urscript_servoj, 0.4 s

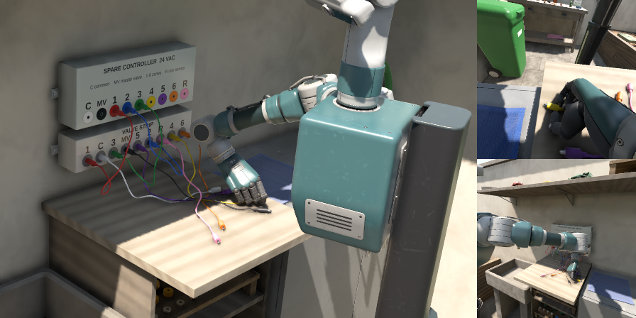R joints 69 58 -96 63 96 -108 -131, 385 -468 3, -26 -39 -88, -82 57 0, 10, tips 17 29 106, 18 65 108, 6 44 74, -10 40 66, -21 39 60. Torso joints 729. Base. Camera -255 1251 864, 35 -86 -38, -91 -41 9
servoj([1.1961, 1.0165, -1.6766, 1.1028, 1.6834, -1.8789, -2.2862])
rq_move(228)
set_thumb([0.017, 0.029, 0.106])
set_index([0.018, 0.065, 0.108])
set_middle([0.006, 0.044, 0.074])
set_ring([-0.010, 0.040, 0.066])
set_little([-0.021, 0.039, 0.060])
set_torso([0.729])
set_base([0.000, 0.000, 0.0000])

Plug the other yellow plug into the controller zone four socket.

servoj([1.1774, 1.0071, -1.6773, 1.0845, 1.6784, -1.8624, -2.2989])
rq_move(240)
set_thumb([0.017, 0.032, 0.105])
set_index([0.018, 0.061, 0.107])
set_middle([0.006, 0.044, 0.073])
set_ring([-0.010, 0.041, 0.065])
set_little([-0.021, 0.039, 0.058])
set_base([0.000, 0.000, 0.0002])
